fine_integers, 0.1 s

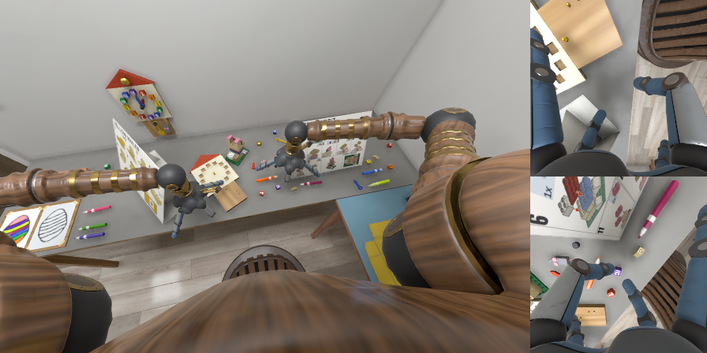R 513 -194 113, 0 1 -100, -95 30 0, 28, tips 0 -24 179, 146 0 157, 0 24 179, -143 0 160. L 413 220 103, 0 0 -100, -68 -73 0, 80, tips 0 49 179, 143 0 160, 0 -50 179, -146 0 158. Base. Camera 101 -12 857, 48 -9 -87, -18 -98 0
51267,-19446,11299,-18598,25263,71,2803,0,-2399,17854,14612,-8,15727,15,2365,17906,-14345,-13,15990,41331,22021,10318,29182,-11562,64,7962,0,4949,17890,14342,10,15993,29,-4973,17920,-14596,9,15764,0,0,0

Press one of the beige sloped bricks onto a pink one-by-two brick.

49794,-20828,9828,-20409,23922,2,2804,0,-2409,17855,14629,-9,15739,15,2352,17908,-14708,-13,15635,41334,22036,10290,29188,-11565,61,7899,0,4954,17886,14710,10,15632,28,-4962,17926,-14591,10,15768,-4,9,-3
